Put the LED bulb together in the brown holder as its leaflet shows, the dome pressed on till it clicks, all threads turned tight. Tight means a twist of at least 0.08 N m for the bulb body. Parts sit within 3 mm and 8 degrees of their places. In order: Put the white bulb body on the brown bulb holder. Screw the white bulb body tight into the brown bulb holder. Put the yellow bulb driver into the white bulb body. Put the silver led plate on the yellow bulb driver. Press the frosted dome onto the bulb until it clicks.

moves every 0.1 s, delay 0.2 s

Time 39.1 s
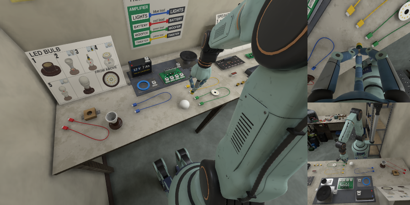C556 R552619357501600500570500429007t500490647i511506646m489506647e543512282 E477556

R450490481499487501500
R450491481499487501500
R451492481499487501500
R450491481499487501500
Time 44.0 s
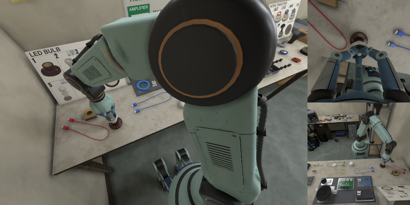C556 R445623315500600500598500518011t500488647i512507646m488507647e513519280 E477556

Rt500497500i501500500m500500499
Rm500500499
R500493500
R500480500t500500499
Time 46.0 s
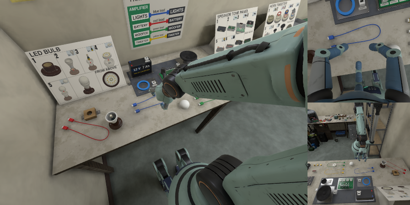C556 R510615338485588546592530473059t500463647i532519647m467518647e550505249 E477556

R549506519498510504500
R551506520497510504500
R550507519495510503500
R551508519493511503500
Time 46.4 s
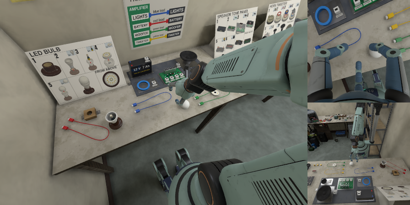C556 R532617346485587546584536459059t500463647i532519647m467518647e544506249 E477556

R551508520492511502500
R551508520490511502500
R550509520489511501500
R549510520488511500500
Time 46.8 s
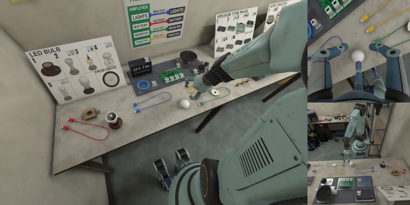C556 R554620354488591539574534443059t500462647i532519647m467518647e542507263 E477556

R550510520487512499500
R549511520486512498500
R548513519486511497500
R546516518486511497500
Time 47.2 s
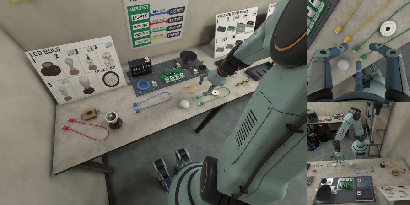C556 R576625362492597522563522425059t500462647i532519647m467518647e549512282 E477556

R539517516488510496500
R526515511491507497500
R514512506494505498500
hold
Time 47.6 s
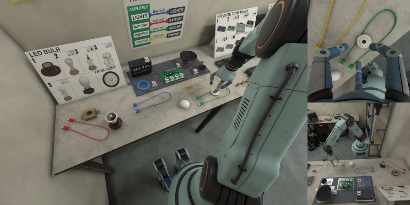C556 R595631368498600503551504414059t500462647i532519647m467518647e559522300 E477556

hold
R499500500
hold
hold
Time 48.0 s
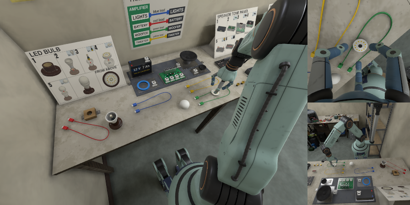C556 R597634369499600500548500412059t500462647i532519647m467518647e562526304 E477556

R502510499
R504519499500500499500
R503520499
R501516500
R500512500
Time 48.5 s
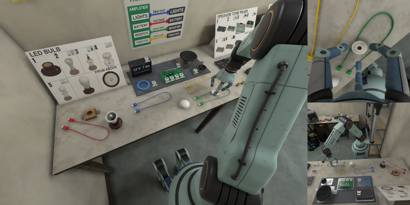C556 R598638369500600500548500412059t500462647i532519647m467518647e563527306 E477556

R500508500
R500504500
R500501500
R500501500
